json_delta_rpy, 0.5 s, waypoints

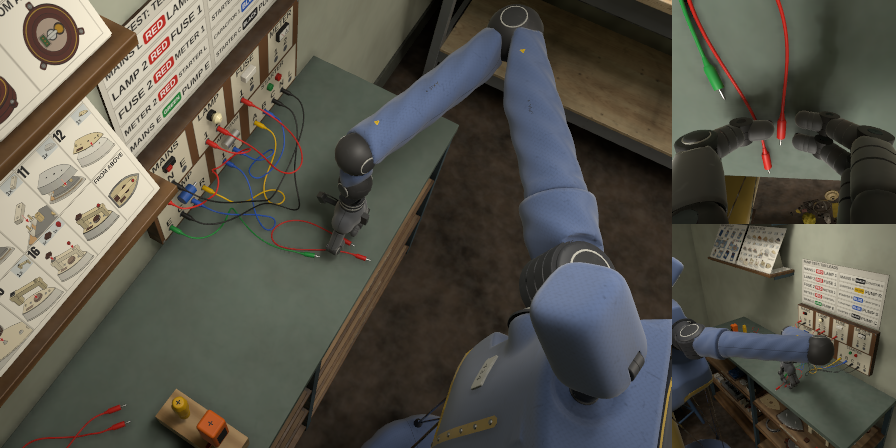R 522 -397 16, 1 0 -100, -13 -99 -1, 22, tips 0 -23 159, 15 22 160, -15 21 160. Base. Camera 353 367 1489, 12 -47 -87, -92 -37 7

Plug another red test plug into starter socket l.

{"arm": {"position": {"x": -1.1, "y": -5.8, "z": -17.2}, "rotation": {"roll": 0.1, "pitch": 0.1, "yaw": 0.0}, "thumb": {"thumb_x": 0.0, "thumb_y": 0.1, "thumb_z": 0.0}, "index": {"index_x": 0.0, "index_y": 0.4, "index_z": -0.1}, "middle": {"middle_x": 0.0, "middle_y": 0.2, "middle_z": 0.1}}}
